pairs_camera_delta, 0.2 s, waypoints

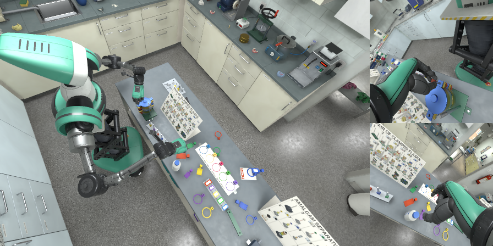R -46 141 931, -11 45 88, 79 -50 35, 36, tips 15 12 124, 15 81 125, 7 44 74, -10 40 66, -22 39 59. L -337 -157 1208, -10 45 89, 10 -88 46, 2, tips 15 -37 124, 24 -52 125, 6 -56 125, -10 -43 56, -22 -42 50. Base. Camera 1214, 10 -45 -88

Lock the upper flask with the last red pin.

R: position x=+0 y=+0 z=+0 grip=-1 thumb thumb_x=+0 thumb_y=-1 thumb_z=+0 index index_x=+0 index_y=+0 index_z=+0 middle middle_x=+0 middle_y=+0 middle_z=-1 ring ring_x=+0 ring_y=+0 ring_z=+0 little little_x=+0 little_y=+0 little_z=+0 | L: position x=-1 y=+2 z=-1 grip=-2 thumb thumb_x=+1 thumb_y=-14 thumb_z=-5 index index_x=-2 index_y=+5 index_z=-2 middle middle_x=+0 middle_y=+10 middle_z=-5 ring ring_x=+0 ring_y=+1 ring_z=+0 little little_x=+1 little_y=+1 little_z=+0 | base forward=+0 left=+0 turn_left=+0.0
